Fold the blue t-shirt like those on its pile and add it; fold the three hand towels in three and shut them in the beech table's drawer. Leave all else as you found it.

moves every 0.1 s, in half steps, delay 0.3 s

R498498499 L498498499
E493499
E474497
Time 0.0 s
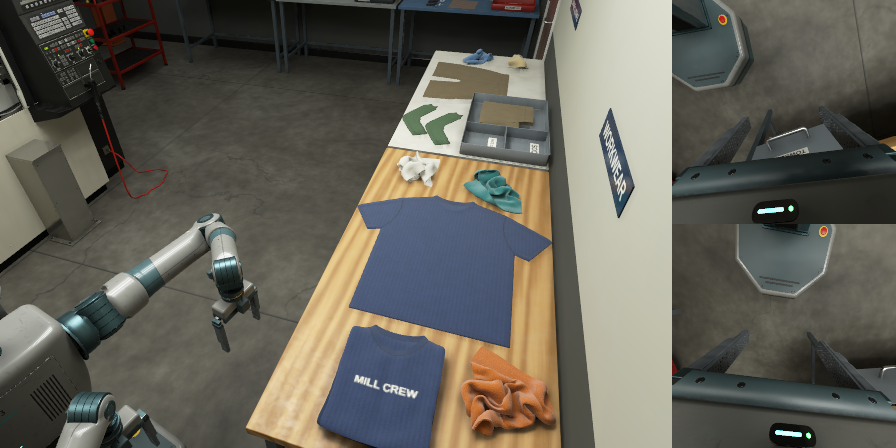C540 R376781364500600500553500585128e366726281 L426779461500600500553500585128e394738534

E446494
E414490
E384487
E359484
E342482
E333481
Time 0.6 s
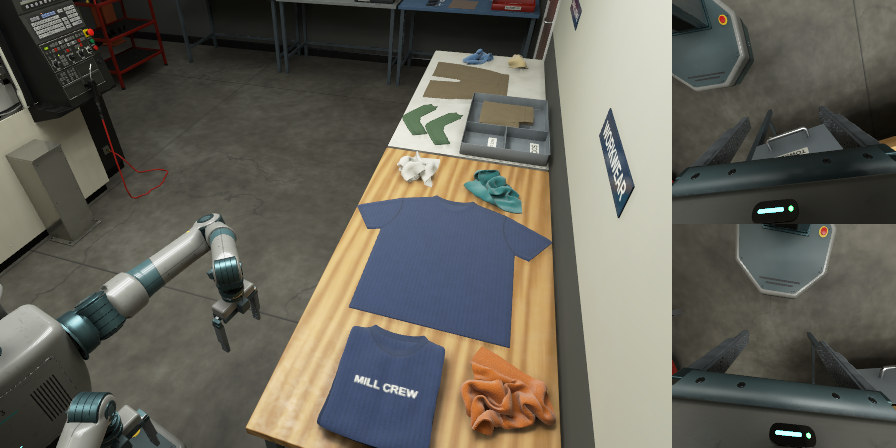C540 R376781364500600500553500585128e366726281 L426779461500600500553500585128e394738534

E332481
E340482
E356484
E380487
E410490
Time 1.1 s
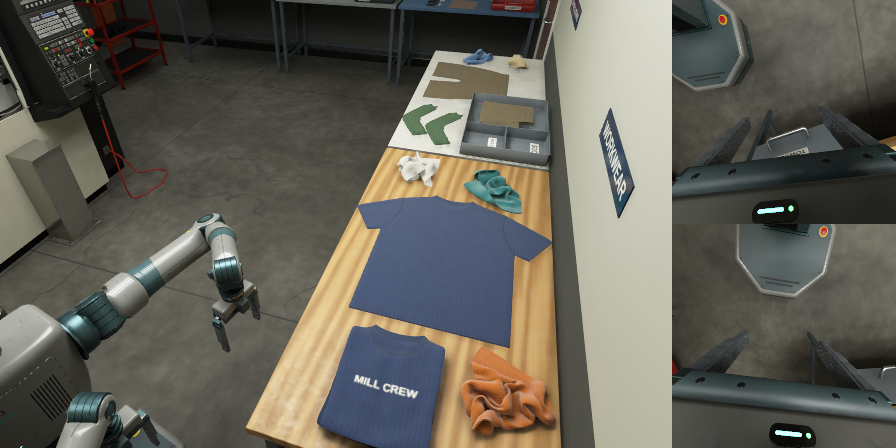C540 R376781364500600500553500585128e366726281 L426779461500600500553500585128e394738534

E443494
hold
hold
hold
hold
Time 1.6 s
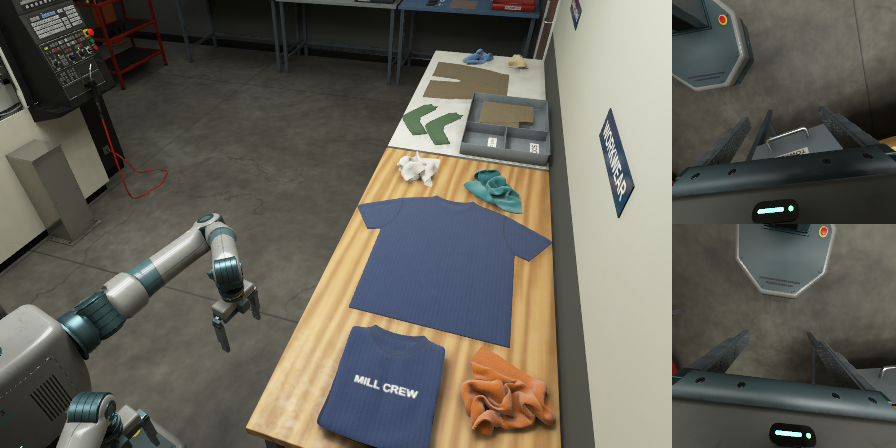C540 R376781364500600500553500585128e366726281 L426779461500600500553500585128e394738534

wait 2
E501500
E509499
E527498
E552497
E580496
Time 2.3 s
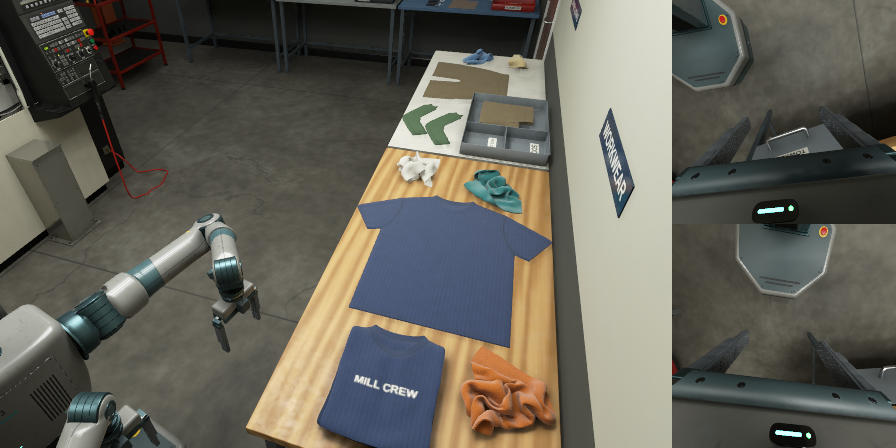C540 R376781364500600500553500585128e366726281 L426779461500600500553500585128e394738534

E607494
E631493
E651491
E666491
E677490
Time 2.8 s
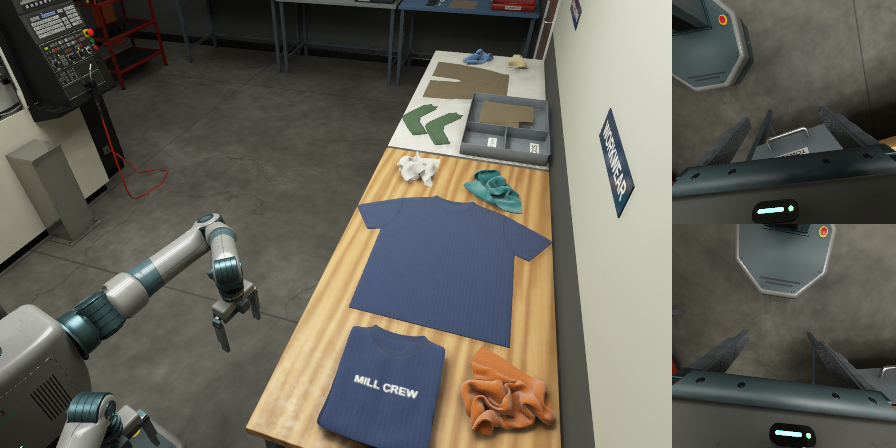C540 R376781364500600500553500585128e366726281 L426779461500600500553500585128e394738534

E681490
E680490
E672490
E659491
E641492
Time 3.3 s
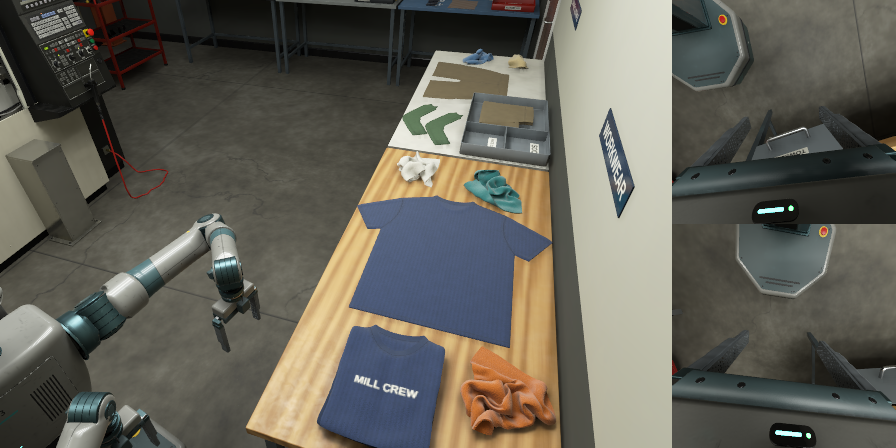C540 R376781364500600500553500585128e366726281 L426779461500600500553500585128e394738534

E619493
E593495
E563497
hold
hold
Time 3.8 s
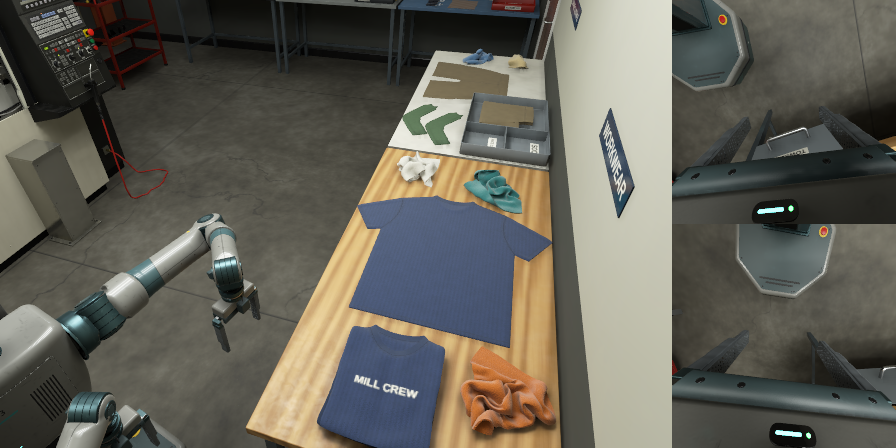C540 R376781364500600500553500585128e366726281 L426779461500600500553500585128e394738534

hold
hold
hold
hold
hold
R497498500 L497496500
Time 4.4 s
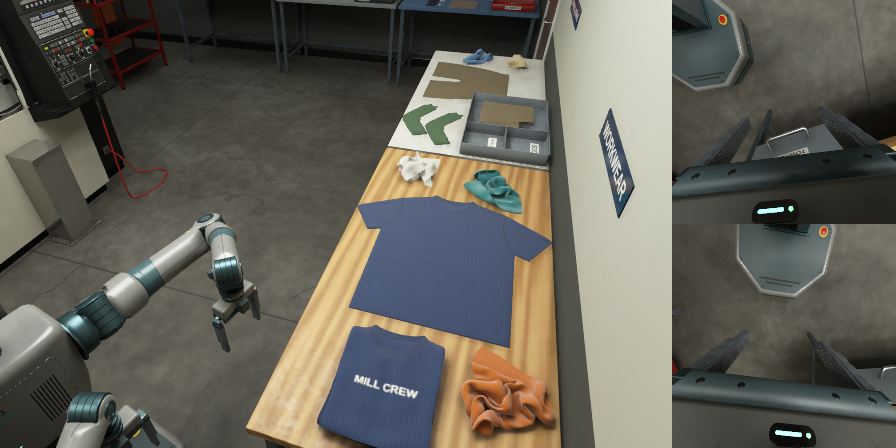C540 R376781364500600500553500585128e366726281 L426779461500600500553500585128e394738534

R497492500e500496500 L497492500e500494500
R497484500e500486500 L497482500e500484500
R497474500e500476500 L497472500e500474500
R497464500e500466500 L497462500e501464499
R497454500e500460500 L497452500e503460497
R499448499e500456500 L499448499e506458497
R499450499e500456500 L497450497e503458497
R497448500e501452501 L497448497e503452497
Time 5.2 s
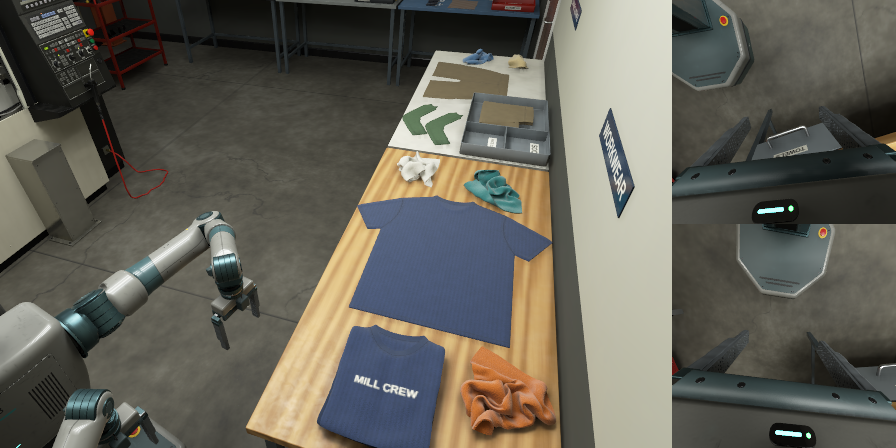C540 R376776364500600500552500585128e366721281 L426775461500600500553500585128e394733534

R497446500e501450501 L497446500e500446500
R497446500e501448501 L497444500e500446500
R497444500e500448500 L497442500e500444500
R497446500e500448500 L497444500e501446499
R497448500e500452500 L497448500e501450499
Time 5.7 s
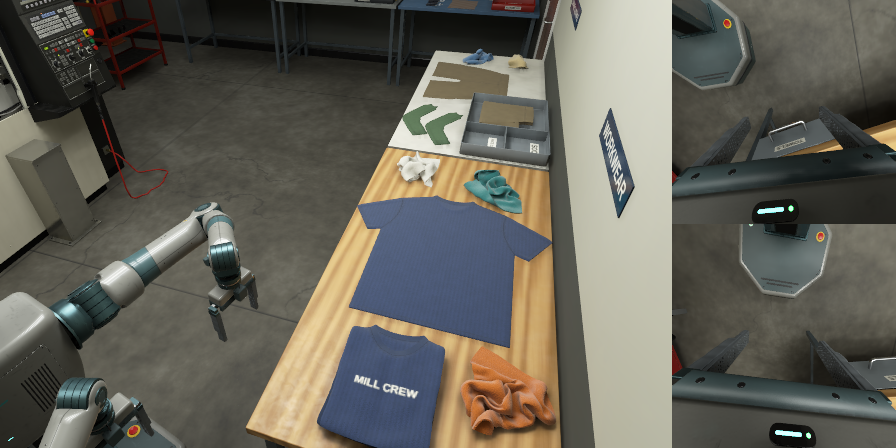C540 R376767364500600500553500585128e366712281 L426765460500600500553500585128e394725534

R497454500e500458500 L497454500e500456500
R497458500e500462500 L499458499e500458500
R497460500e500462500 L499458499e500460500
R497464500e501466499 L497462500e500462500
R497456500e501458501 L497454500e500458500
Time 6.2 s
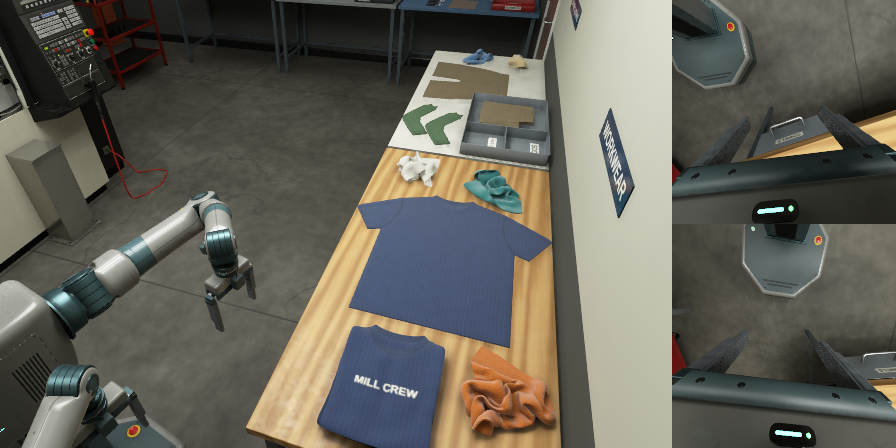C540 R376756364500600500553500585128e366702281 L426754461500600500553500585128e394714534

R497452500e500456500 L497452500e499452499
R497448500e500452500 L497448500e500450500
R496456498e500458500 L496456498e501456499
R497456497e500458500 L496454498e501458499
R499450499e500454500 L499450499e501452499
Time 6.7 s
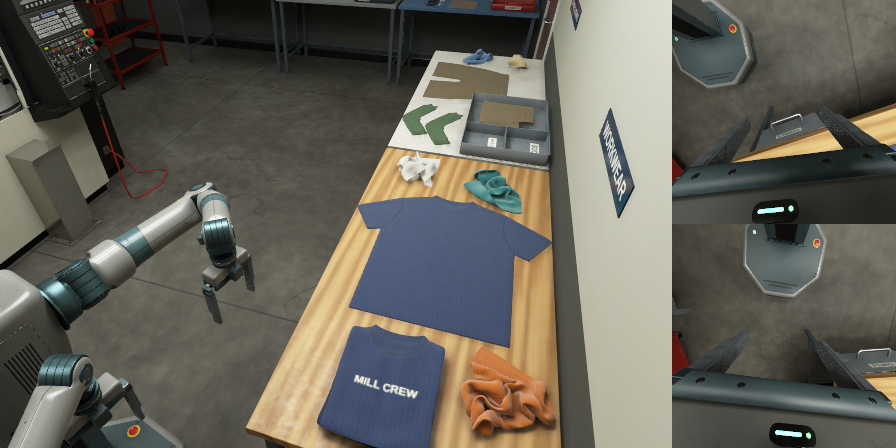C540 R376747364500600500553500585128e366693281 L426745461500600500553500585128e394706534

R497446500e500450500 L499446499e501448499
R497450500e501454501 L497450500e500452500
R497450500e501454501 L496448498e501452499
R497448500e500450500 L497446500e500448500
R497448500e500450500 L497446500e500448500
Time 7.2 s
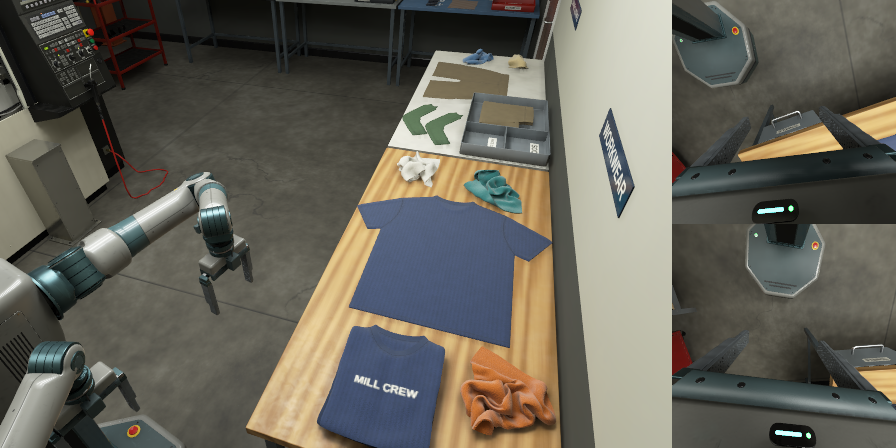C540 R376737364500600500553500585128e366683281 L426735461500600500553500585128e394696534

R496454498e500456500 L497454500e500452500
R496456498e500460500 L497456500e500456500
R497454500e501458501 L497454500e500456500
R497452500e501456501 L497452500e501454499
R497452500e501454501 L496450498e501454499
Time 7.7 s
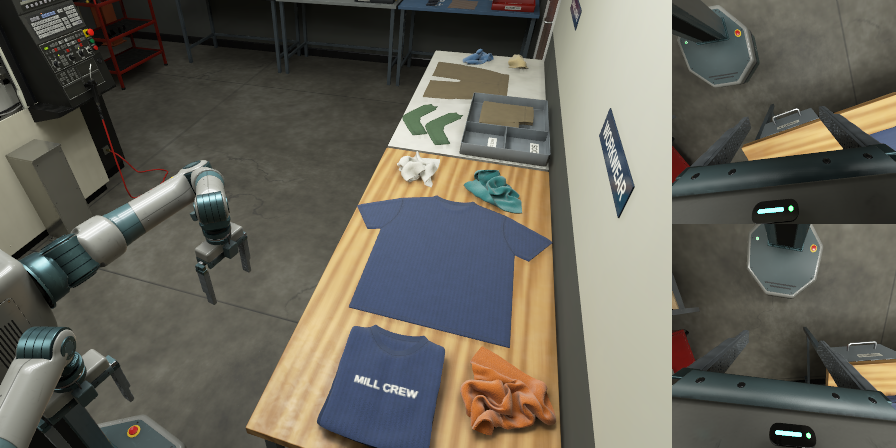C540 R376727364500600500553500585128e366673281 L426725461500600500553500585128e394685534

R497450500e500452500 L496448498e501450499
R497452500e500454500 L496450498e500448500
R497454500e501456501 L497452500e500452500
R496454498e500458500 L497454500e501454499
R497456500e500458500 L497454500e500456500
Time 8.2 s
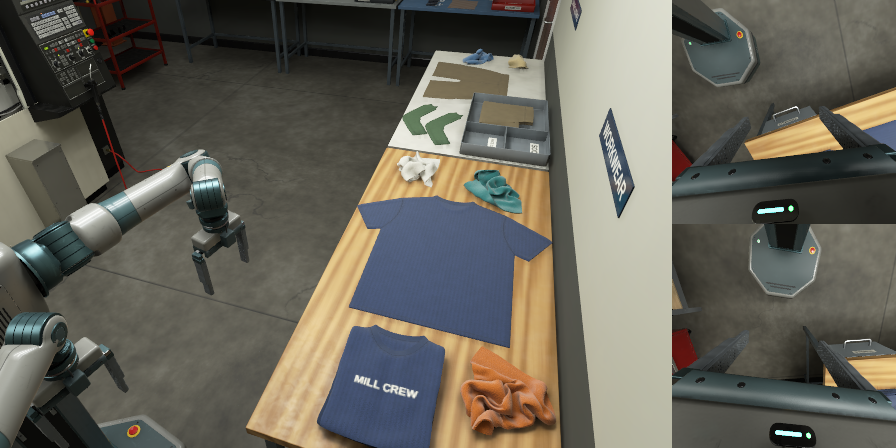C540 R376716364500600500553500585128e366661281 L426714461500600500553500585128e394674534

R497462500e500464500 L497460500e499458499
R497470500e501470501 L496470498e497462500
R496480498 L497480497
R496490498
L497496500
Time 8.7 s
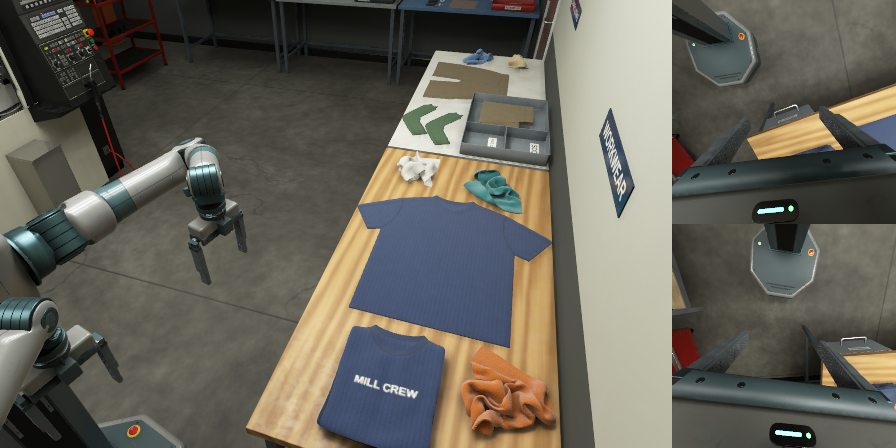C540 R376707364500600500553500585128e366653281 L426706461500600500553500585128e394665534

hold
hold
hold
R497498500
B500502500
B500505501
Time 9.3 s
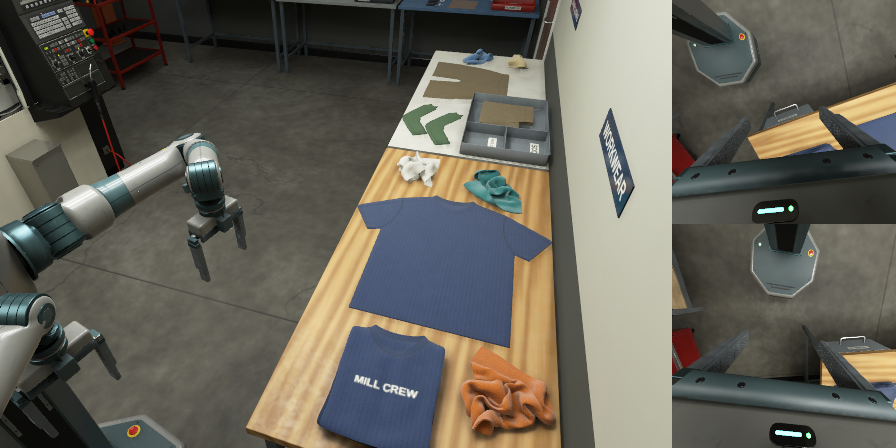C540 R376706364500600500553500585128e366652281 L426704461500600500553500585128e394663534

B501509501
B501513502
B501518502
B501521502
B502525502
B502528503
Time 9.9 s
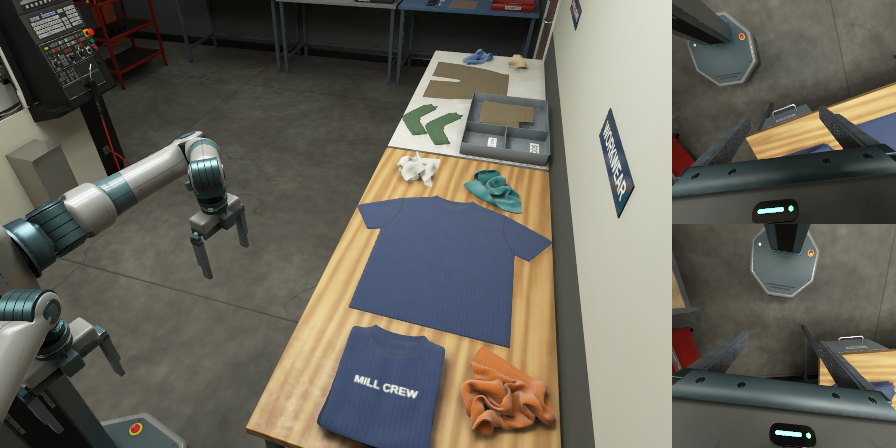C540 R378706368500600500552500585128e370652286 L428704464500600500552500585128e396663539

B502532504
B502535505
B502539505
B503542505
B503545505
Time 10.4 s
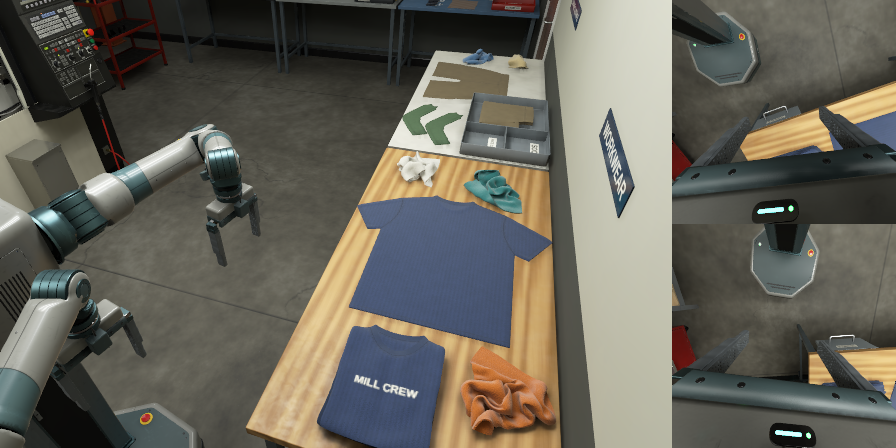C540 R386706379500600500551500586128e377651296 L435704476500600500552500586128e401663549

B503548506
B503551506
B503554506
B503557506
B503559507
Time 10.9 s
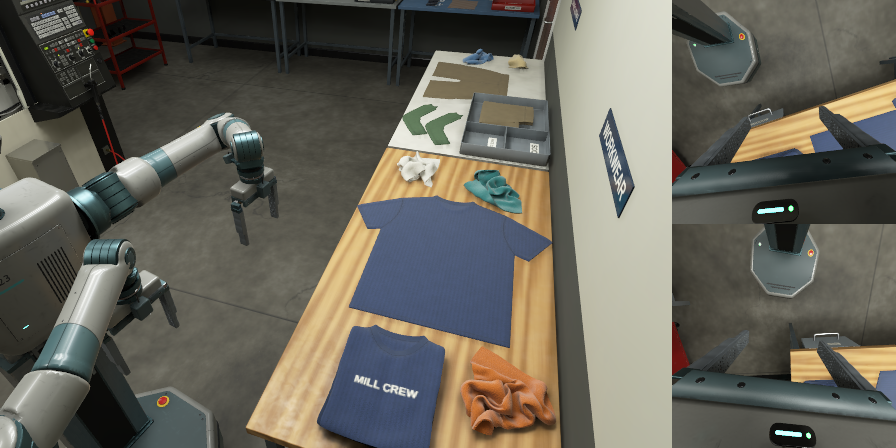C540 R399706399500600500550500587128e392651316 L446704497500600500550500587128e411663569

B504561507
B504562508
B504564508
B504566508
B504568507
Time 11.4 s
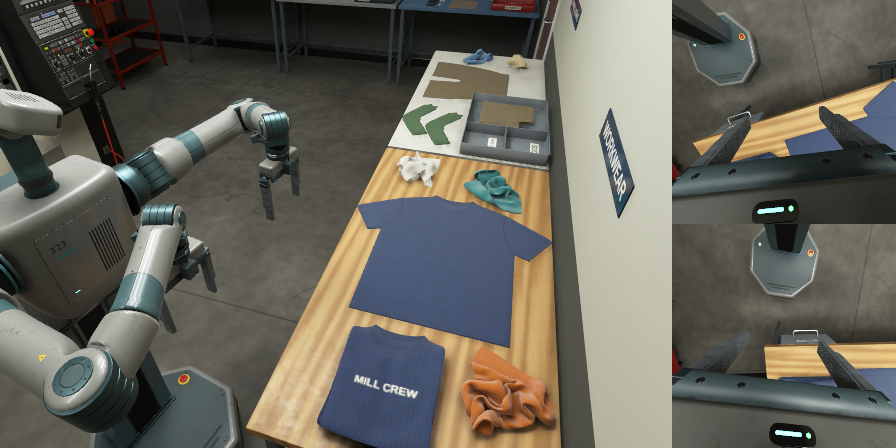C540 R416706426500600500548500588128e411651342 L461704525500600500548500588128e424663597

B504569508
B504569508
B504570508
B504571508
B504571509
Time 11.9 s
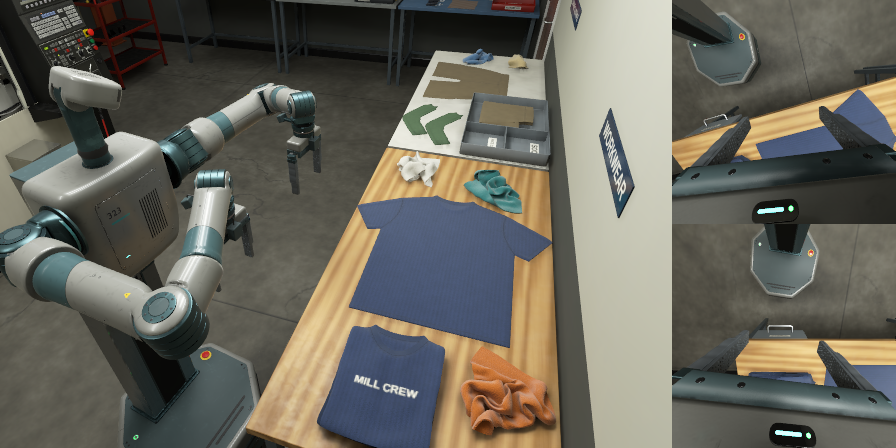C540 R437706461500600500545500589128e436651381 L479704561500600500545500589128e441663635

B504571509
B504571508
B504571508
B504570508
B504569508
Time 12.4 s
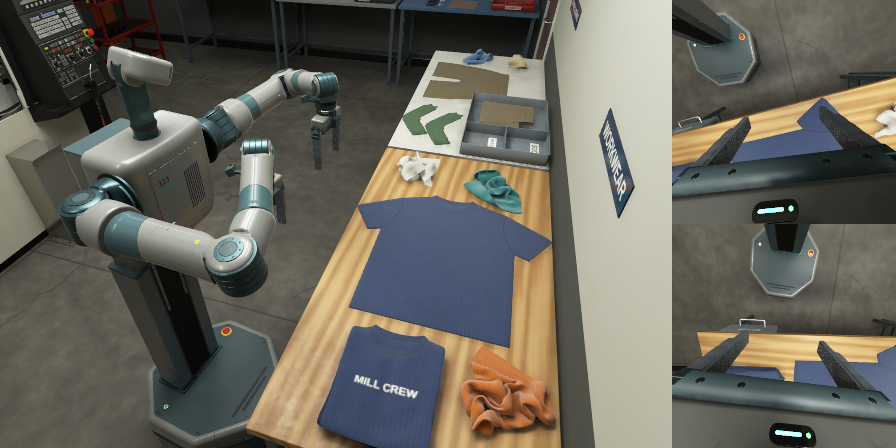C540 R454706492500600500542500591128e454651408 L493704594500600500543500590128e452663663

B504568508
B504567508
B504565508
B504563508
B504562507
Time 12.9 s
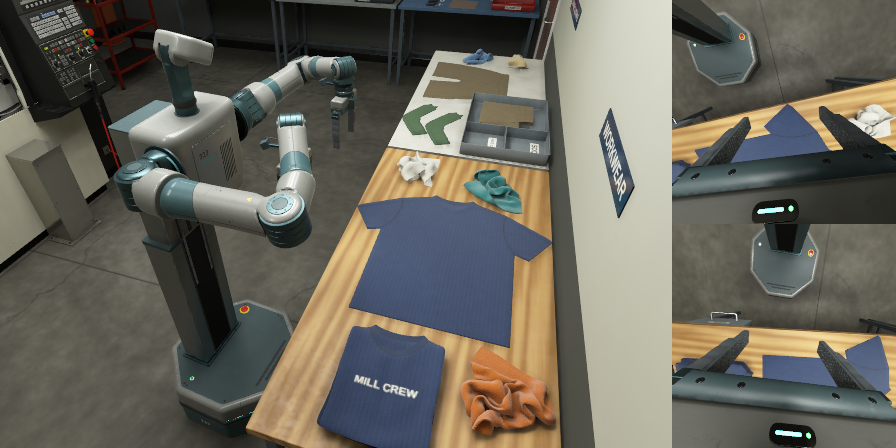C540 R472706527500600500540500592128e474651443 L508704629500600500540500592128e465663697

B504560507
B503557507
B503555507
B503553506
B503550506
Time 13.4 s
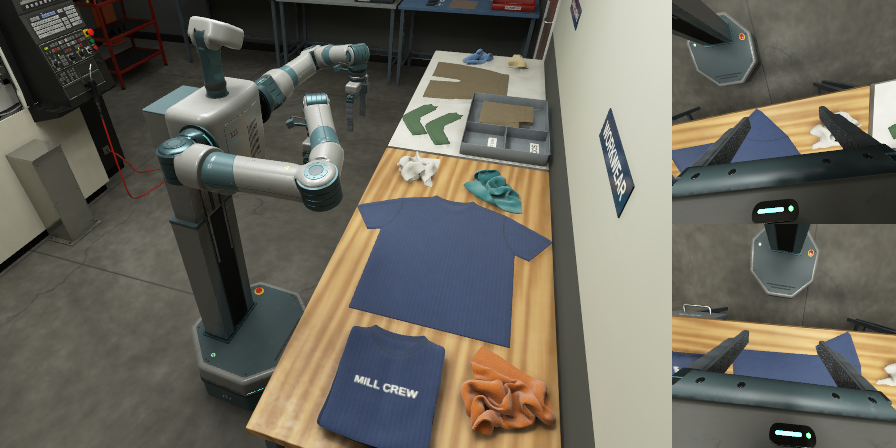C540 R487706558500600500537500593128e491651475 L520704662500600500538500593128e476663729

B503546505
B503543505
B503541505
B502538504
B502534504
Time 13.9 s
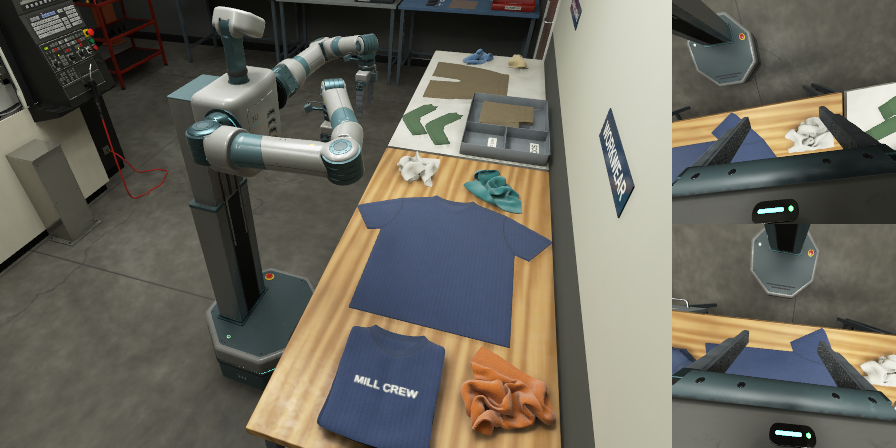C540 R499706585500600500535500594128e505651501 L530704689500600500535500593128e484663755

B502530504
B502526503
B501523502
B501519502
B501515502
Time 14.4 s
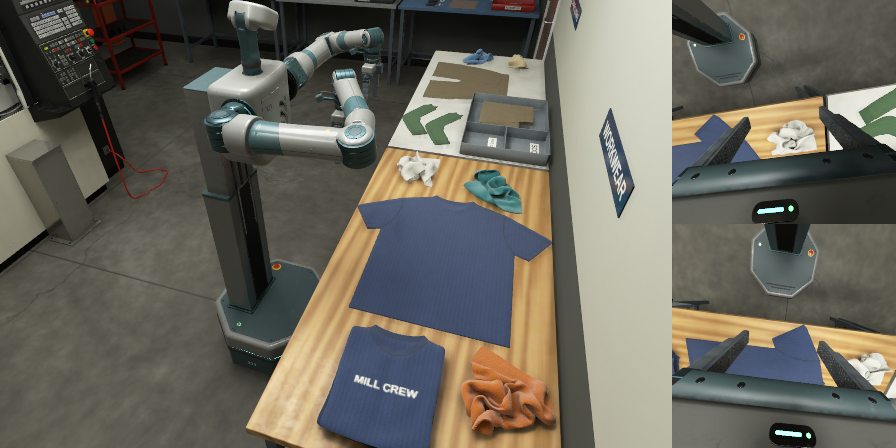C540 R508706605500600500534500594128e516651522 L537704710500600500534500594128e490663776

B501511502
B500508501
hold
hold
hold
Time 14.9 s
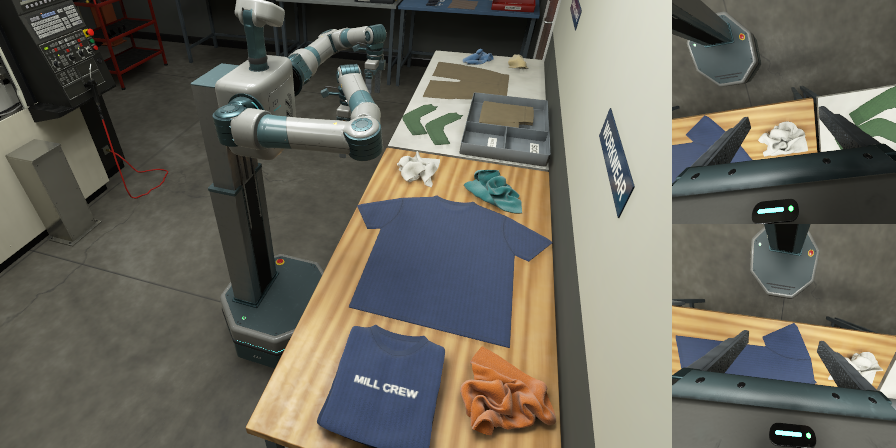C540 R511706613500600500533500594128e519651530 L539704718500600500533500594128e492663783

hold
hold
hold
E496501
E480505
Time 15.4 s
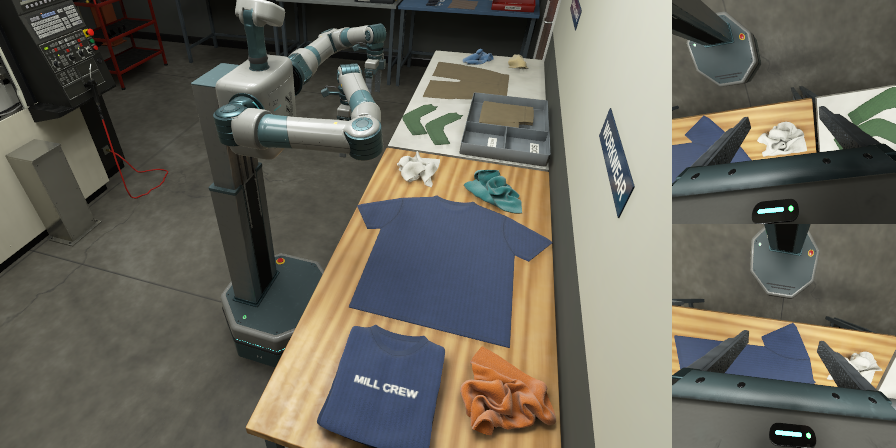C540 R511706613500600500533500594128e519651530 L539704718500600500533500594128e492663783

E452513
E419522
E387531
E362538
E346542
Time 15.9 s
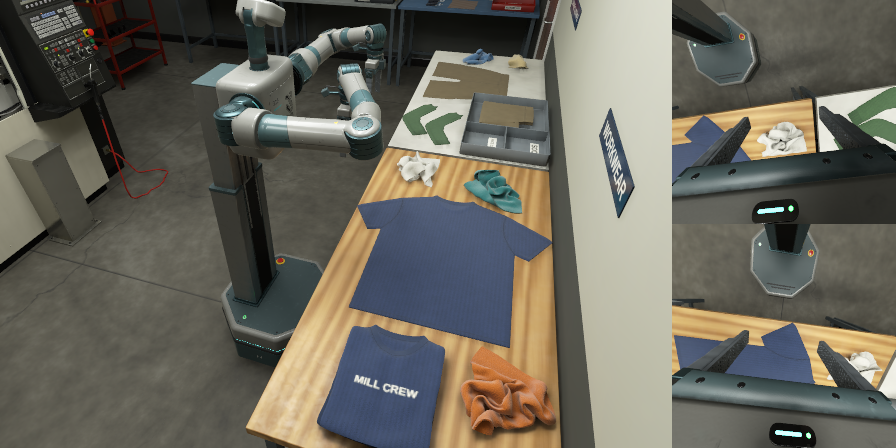C540 R511706614500600500533500594128e519651530 L540704718500600500533500594128e492663783

E339544
E343543
E357540
E380533
E412524
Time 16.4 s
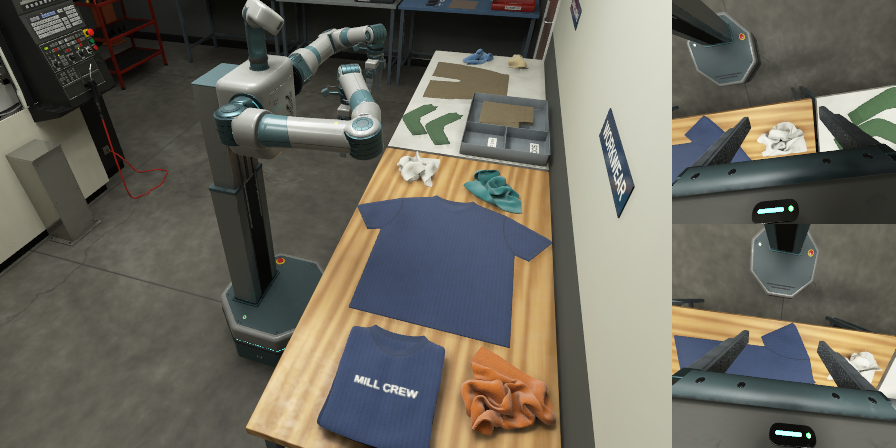C540 R511706614500600500533500594128e519651530 L540704718500600500533500594128e492663783

E447515
hold
hold
hold
hold
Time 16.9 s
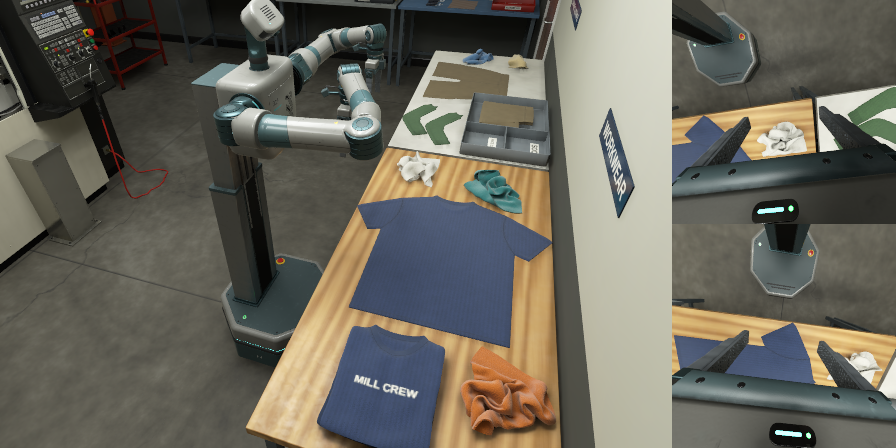C540 R511706613500600500533500594128e519651530 L540704718500600500533500594128e492663783

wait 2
B500499500
B504493500
B511482500
B519468500
B525457500
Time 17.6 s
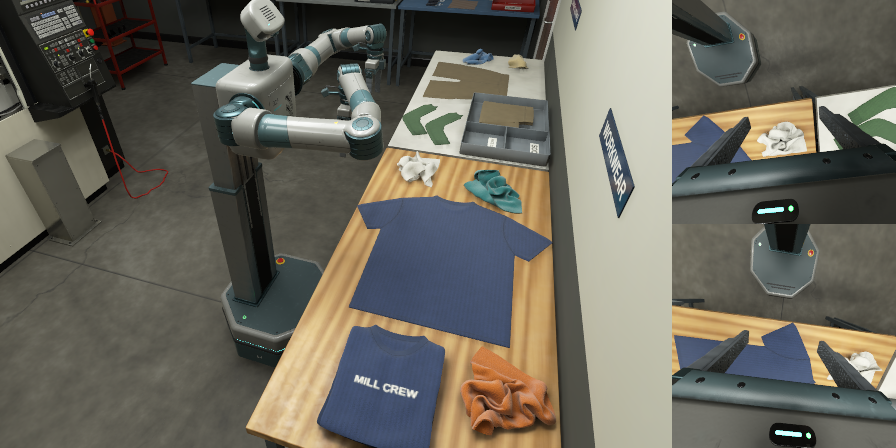C540 R511706613500600500533500594128e519651530 L540704718500600500533500594128e492663783

B530450500
B532447500
B531448500
B527454500
B522463500
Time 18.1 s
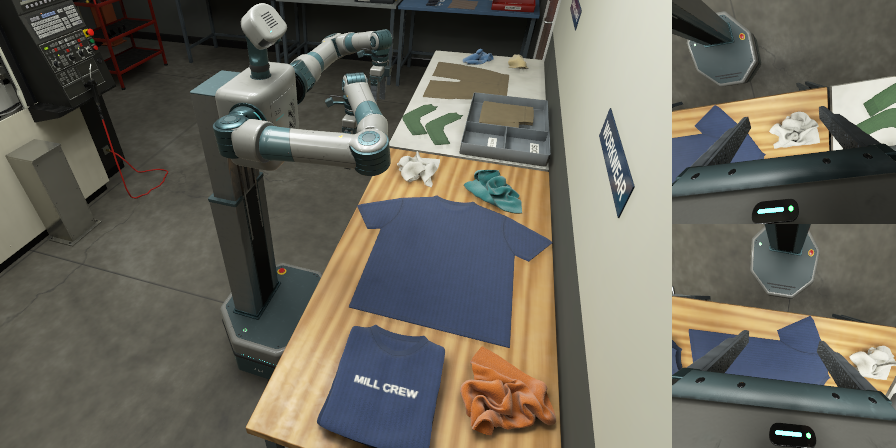C540 R516706590500600500533500594128e522652510 L544704695500600500533500594128e497662764

B515474500
B507487500
hold
hold
hold
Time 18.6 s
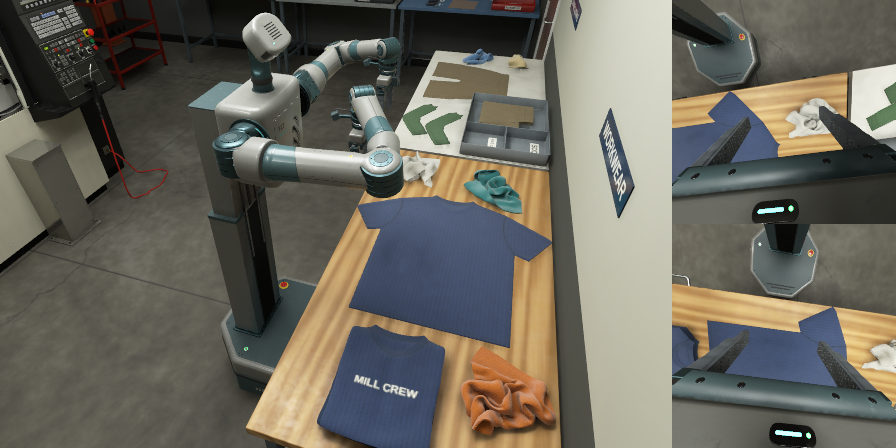C540 R520706568500600500533500594128e528651487 L548704673500600500533500594128e500664739

hold
hold
hold
hold
hold
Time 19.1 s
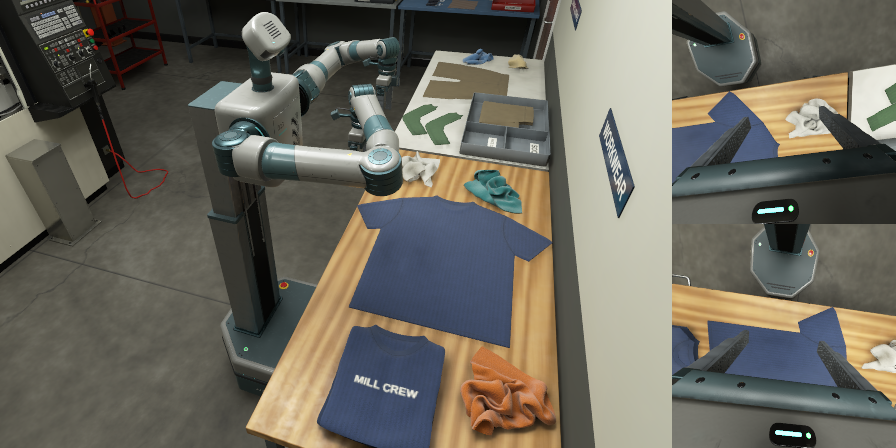C540 R520706569500600500533500594128e528651485 L548704674500600500533500594128e501663738

R497500497500502500500
R497504486500506500495
R498512471500514500500
R499518460500520500495
R498526446500528500500
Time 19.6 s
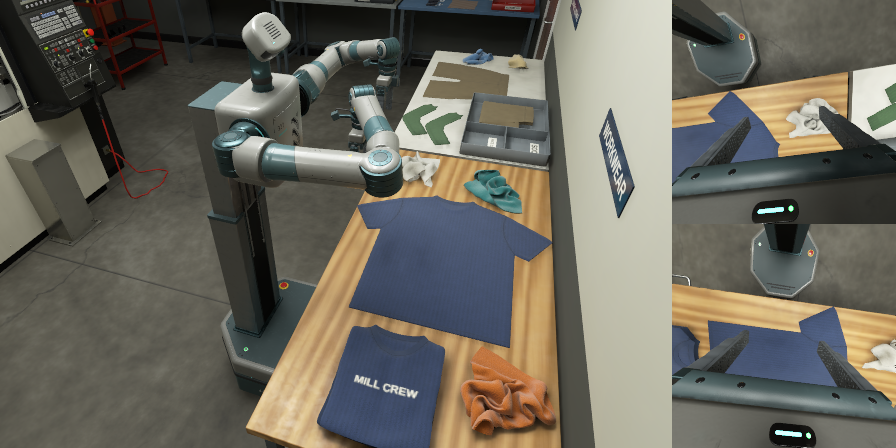C540 R520706568500600500534500594123e528652484 L548704674500600500533500594128e501663738

R499530437500534500494
R498534429500540500500
R499536424500542500494
R500538422500542500500
R500538422500542500495
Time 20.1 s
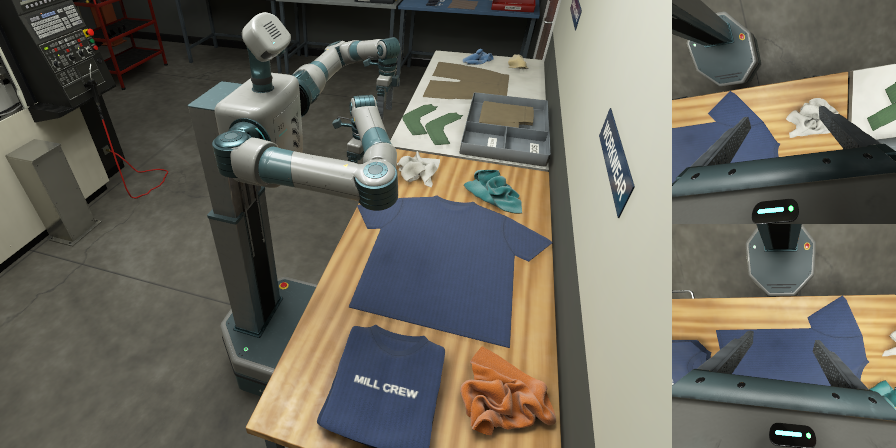C540 R520711559499600500550500587112e524655476 L548704673500600500533500594128e501663738

R501538423499542498500
R500536422499542498494
R498538422498542501500
R500536422500544500494
R501538423500544500500
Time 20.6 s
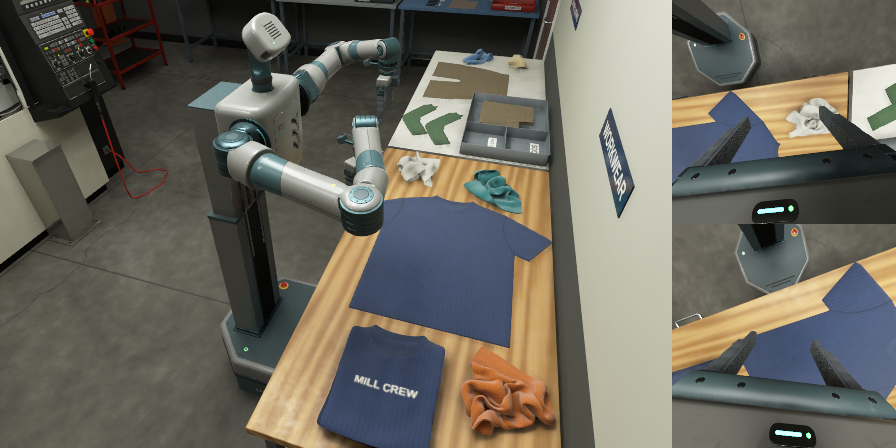C540 R521719543500600500574500567095e515661460 L548704673500600500533500594128e501663738

R501538423500542500494
R498538422498542501500e435520440
R498538422498542501495e433518443
R500536422499542498500
R501538423499542498494
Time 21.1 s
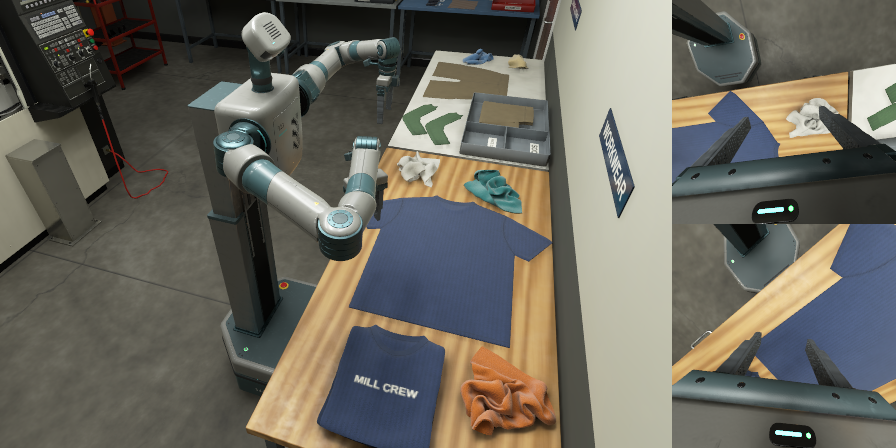C540 R522727527499600501591500541083e502667446 L548704673500600500533500594128e501663738

R501536423499542498500
R500538422500542500494
R500538422500542500500
R500538422500542500495
R501536423497542499500
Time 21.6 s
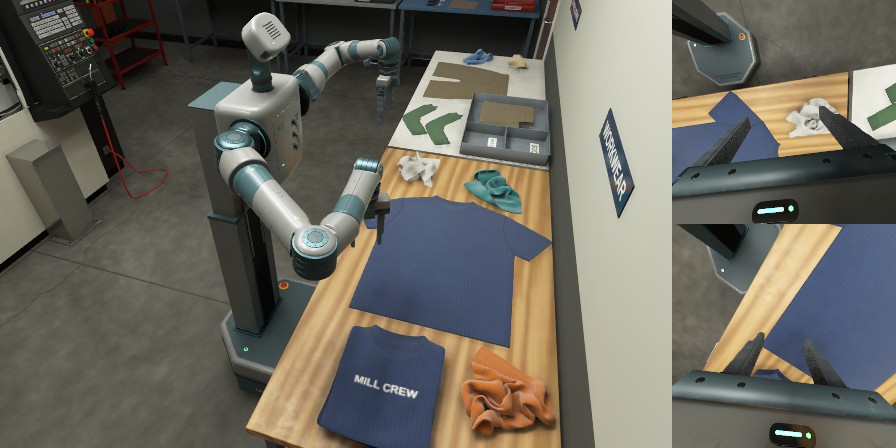C540 R522736509500600500600500508066e484672433 L548704673500600500533500594128e500663738

R499534426497540499496
R498530435497536499500
R500526445500530500500 L497498499
R499518460500522500500
R499512473500514500500
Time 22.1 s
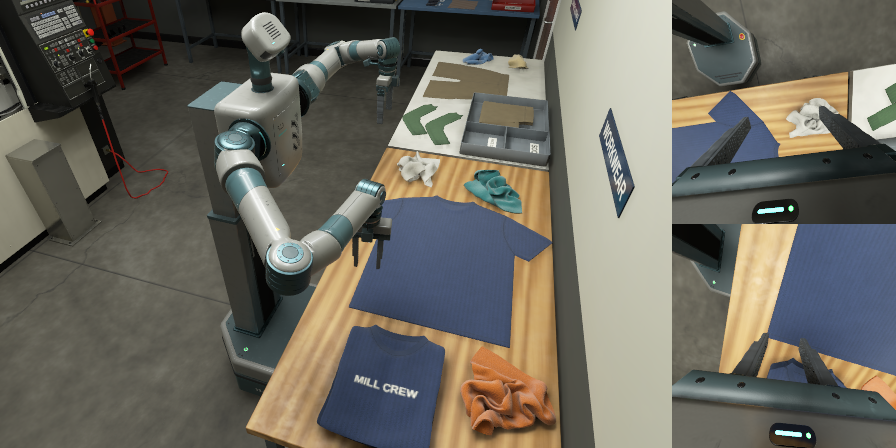C540 R523744495500600500598500481057e473675427 L548704673500600500533500594128e500663738

hold
hold
hold
hold
hold
